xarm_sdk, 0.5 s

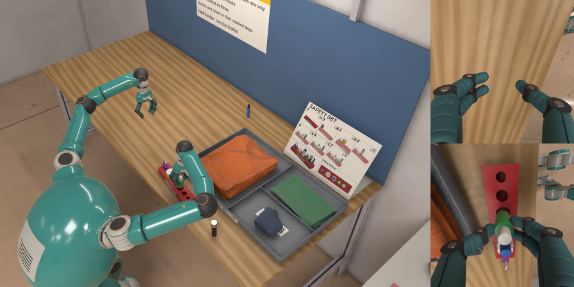R 484 -58 95, -1 20 -98, -99 14 4, 20, tips 0 -18 144, 12 19 146, -12 19 146. L 580 364 180, 0 0 -100, -99 -11 0, 42, tips 0 30 146, 12 -29 147, -12 -29 147. Base. Camera -203 -1139 1488, 47 57 -68, 77 -64 -1
right.set_servo_cartesian([483.5, -58.2, 94.7, 177.9, 11.5, -98.5])
right.set_gripper_position(137)
right.move_thumb(0.0, -18.4, 144.5)
right.move_index(11.5, 19.1, 146.3)
right.move_middle(-11.5, 18.9, 145.8)
left.set_servo_cartesian([580.3, 364.1, 180.4, 179.8, 0.3, -83.9])
left.set_gripper_position(282)
left.move_thumb(0.0, 29.8, 145.7)
left.move_index(11.5, -29.1, 146.5)
left.move_middle(-11.5, -29.1, 146.7)
base.move(0.0, 0.0, 0.0)

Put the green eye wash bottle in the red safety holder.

right.set_servo_cartesian([483.5, -58.4, 89.2, 177.9, 11.6, -98.4])
right.set_gripper_position(38)
right.move_thumb(0.0, -1.3, 137.2)
right.move_index(11.5, 4.4, 141.4)
right.move_middle(-11.5, 6.1, 141.2)
left.set_servo_cartesian([580.2, 364.2, 180.6, 179.8, 0.3, -83.9])
left.set_gripper_position(281)
left.move_thumb(0.0, 29.3, 145.6)
left.move_index(11.5, -28.7, 146.5)
left.move_middle(-11.5, -29.3, 146.7)
base.move(0.0, 0.1, 0.0)
